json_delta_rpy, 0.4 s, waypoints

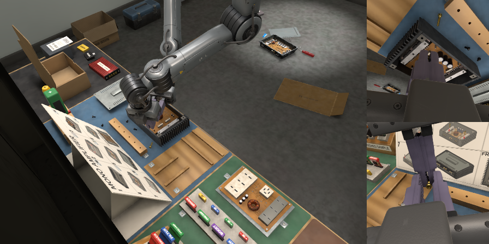R 306 66 136, 83 51 -23, 52 -85 0, 18. L 330 82 127, -19 -12 -98, 52 -85 0, 3. Base. Camera 645 677 868, -40 -53 -75, -74 66 -7

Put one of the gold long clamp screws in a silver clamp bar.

{"right": {"position": {"x": 0.6, "y": 0.3, "z": 1.1}, "rotation": {"roll": 0.2, "pitch": 0.0, "yaw": -0.2}, "grip": 0.05}, "left": {"position": {"x": -0.9, "y": 0.9, "z": -0.4}, "rotation": {"roll": 0.1, "pitch": 0.0, "yaw": 0.3}, "grip": 0.18}}
